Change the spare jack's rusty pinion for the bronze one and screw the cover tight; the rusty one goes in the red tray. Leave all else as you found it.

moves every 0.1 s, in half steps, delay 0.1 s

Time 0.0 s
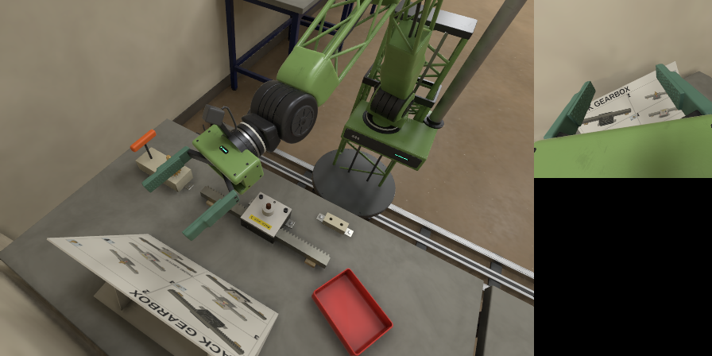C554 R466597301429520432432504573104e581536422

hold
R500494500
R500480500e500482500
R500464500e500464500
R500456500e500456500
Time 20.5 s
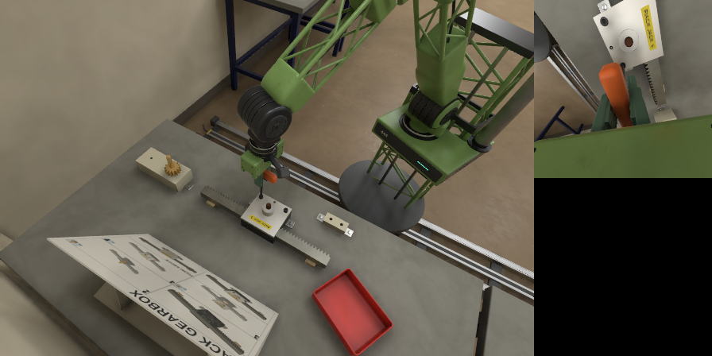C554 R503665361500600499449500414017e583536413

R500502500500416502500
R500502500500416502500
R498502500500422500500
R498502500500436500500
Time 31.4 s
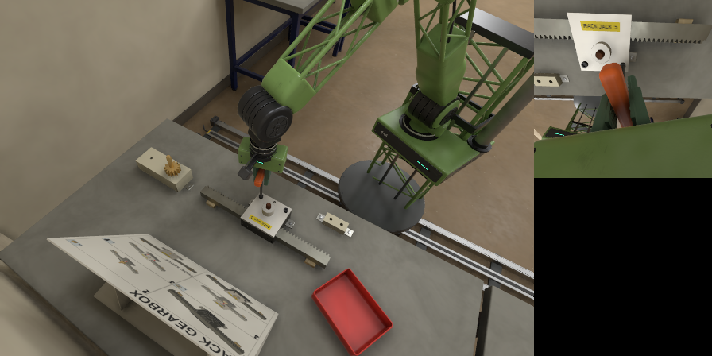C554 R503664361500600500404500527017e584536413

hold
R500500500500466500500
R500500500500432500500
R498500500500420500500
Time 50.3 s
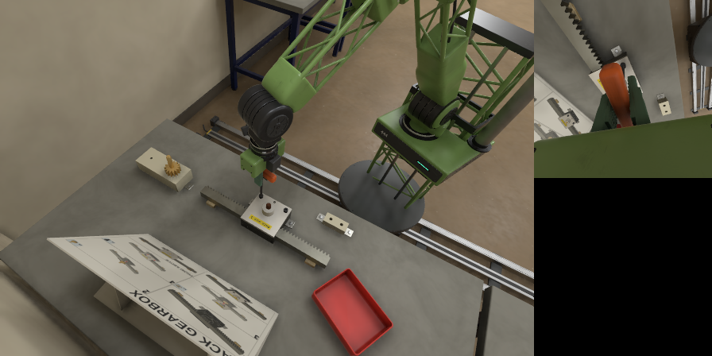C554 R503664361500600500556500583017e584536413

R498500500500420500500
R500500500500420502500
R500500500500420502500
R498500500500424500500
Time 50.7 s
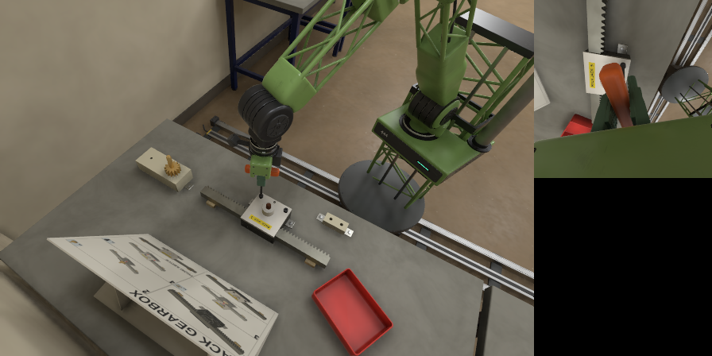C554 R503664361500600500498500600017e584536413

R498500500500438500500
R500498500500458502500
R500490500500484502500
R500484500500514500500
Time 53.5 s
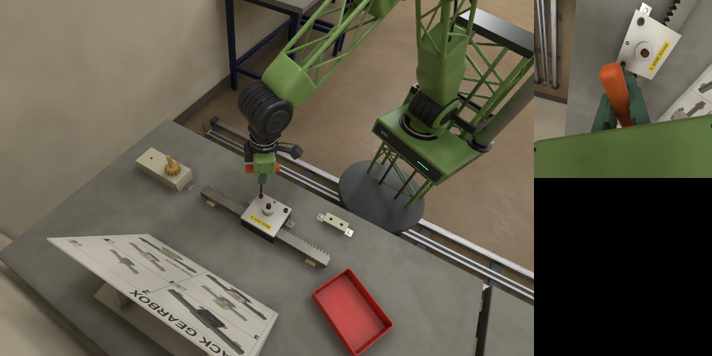C554 R503661361500600500495500400017e585535414

R500500500500578500500
R500500500500578500500
R500500498500578500500
R500500500500580500500
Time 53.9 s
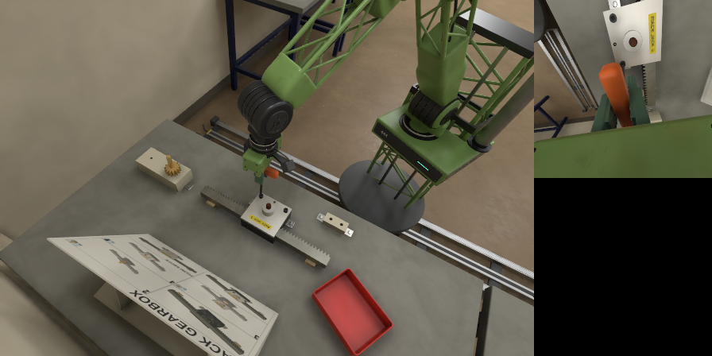C554 R503662361500600500445500416017e585535414

R500498500500580500500
R500500500500578500500
R500500500500578500500
R500500500500578500500
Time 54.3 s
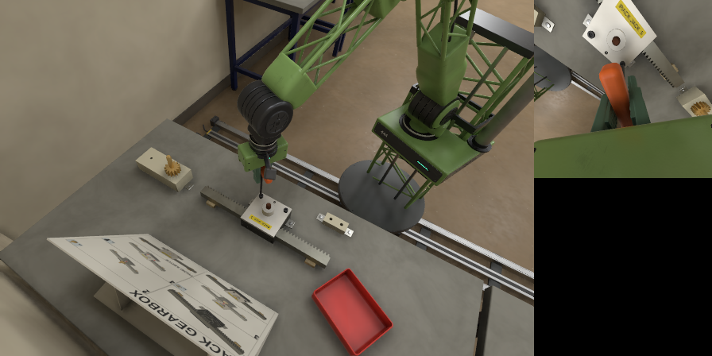C554 R503661361500600500407500462017e585535413

R500500500498578500500
R500500500498578500500
R500502500500560500500
R500508500502528500500
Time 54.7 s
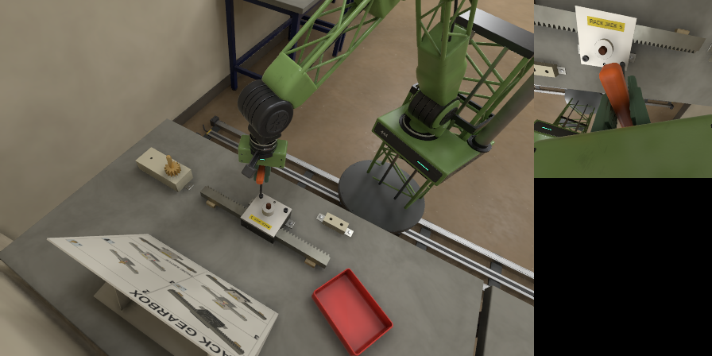C554 R503662361500600499403500523017e585535414

R500512500500508500500
R500510500
R500506500
hold
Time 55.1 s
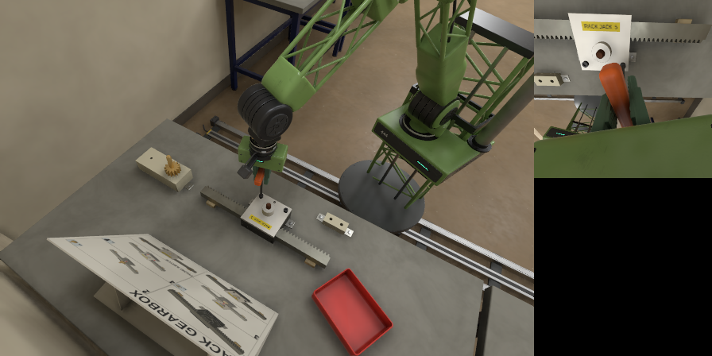C554 R503664361500600500404500527017e584536413

hold
R498500500500466500500
R498500500500432500500
R500500500500420500500
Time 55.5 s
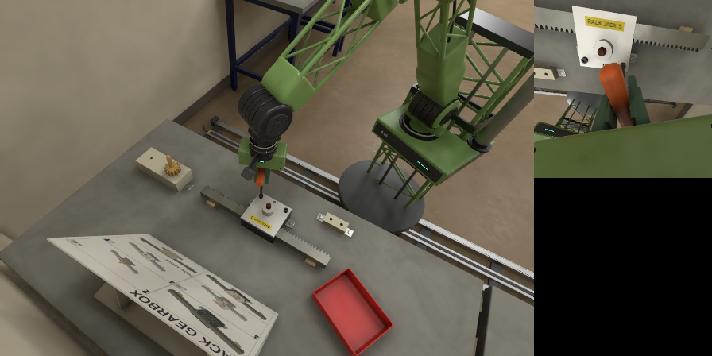C554 R503664361500600499400500502017e584536413

R500500500500420502500
R500500500500420502500
R500500500500420500500
R498500500500420500500
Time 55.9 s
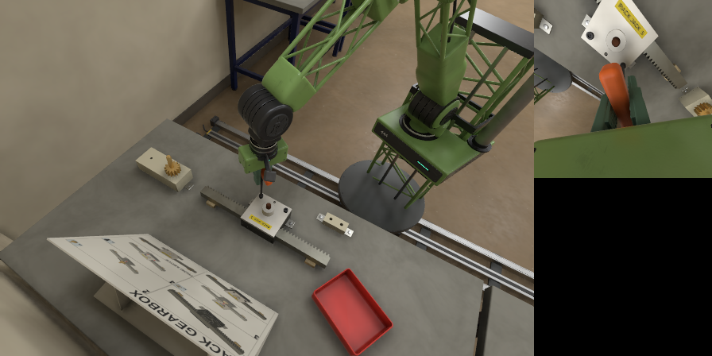C554 R503664361500600500417500444017e584536413

R498500500500420500500
R500500500500420502500
R500500500500420502500
R500500500500420500500
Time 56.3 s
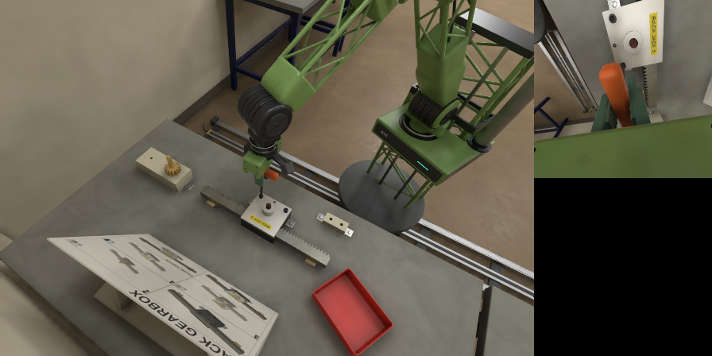C554 R503664361500600500458500409017e584536413

R498500500500422500500
R500500500500422500500
R500500500500420502500
R500500500500420502500
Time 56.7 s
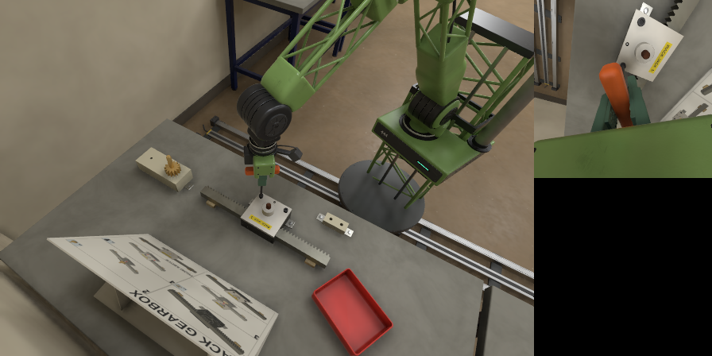C554 R503663361501600500517500401017e584536413

R500502500500420500500
R498502500500420500500
R500500500500420500500
R500500500500420502500
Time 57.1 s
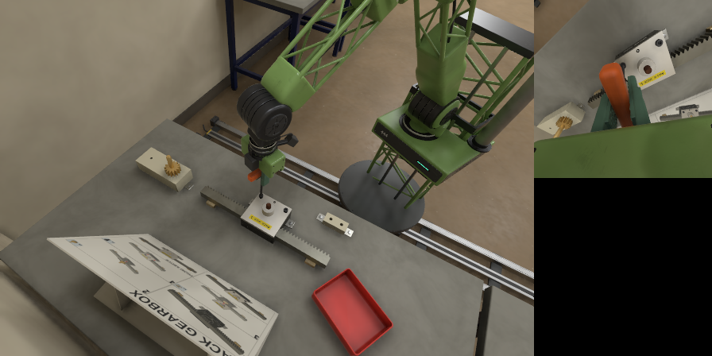C554 R503663361501600500576499435017e584536413

R500500500500420502500
R500500500500420500500
R498500500502420500500
R500500500500422500500
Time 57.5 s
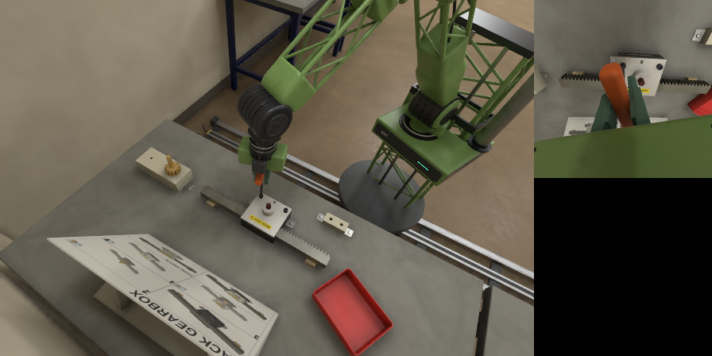C554 R503663361500600500599500484017e584536413

R500500500500422500500
R500502500500420502500
R500502500500420502500
R500502500500420500500
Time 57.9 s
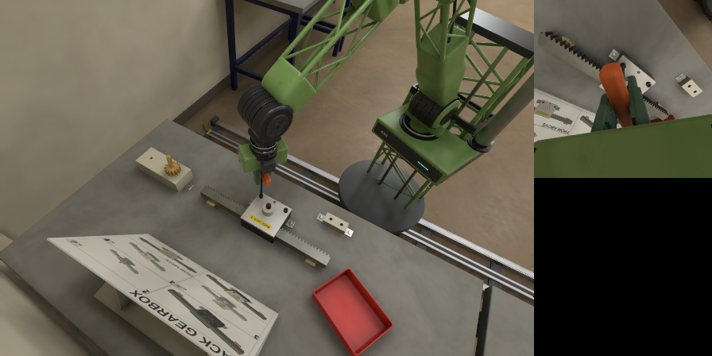C554 R503663361500600500587500550017e584536413

R498500500500420500500
R498500500500420500500
R500500500500420502500
R500500500500420502500
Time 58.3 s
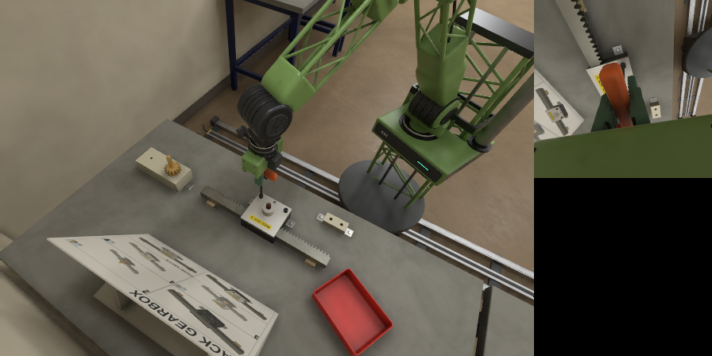C554 R503663361500600500549500587017e584536413

R500500500500420500500
R498500500500420500500
R500500500500426502500
R500502500500438502500
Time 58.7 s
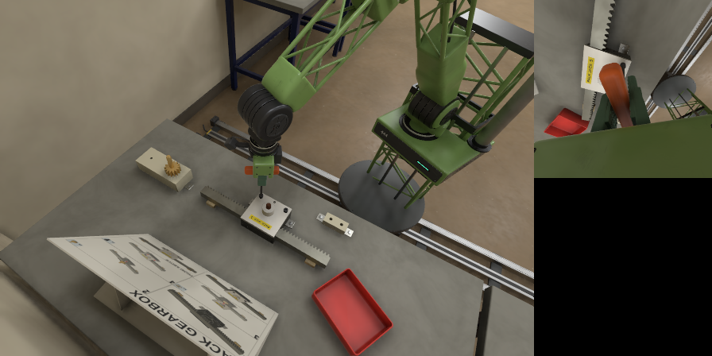C554 R503663361500600500490500600017e584536413

R498498500500456500500
R498490500500484500500
R498484500500514500500
R500486500500546502500
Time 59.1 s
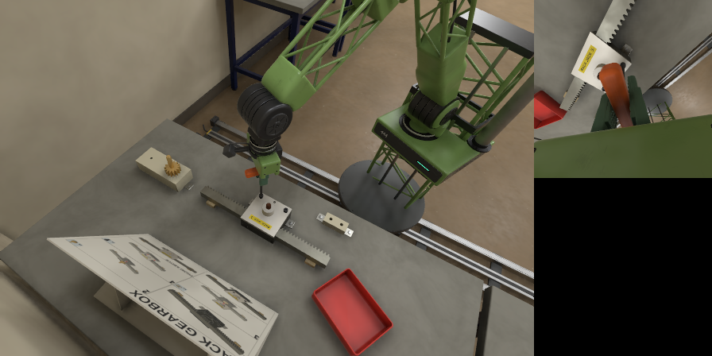C554 R503661361500600500470500596017e585535413

R500496500500570500500
R500500500500578500500
R500500500500578500500
R500500500500578500500
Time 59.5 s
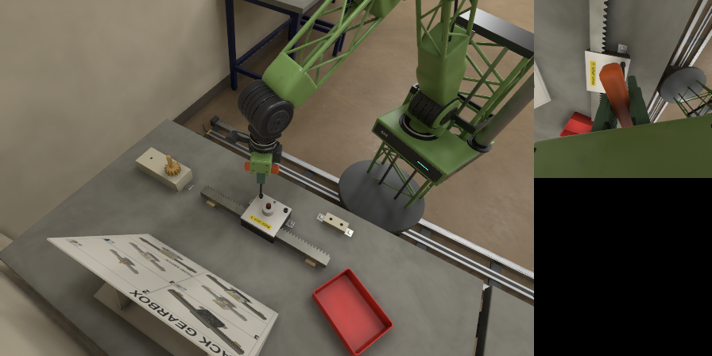C554 R503661361500600500519500598017e585535414

R500500500500578500500
R500500500500578500500
R500500500500578500500
R500500500500578500500
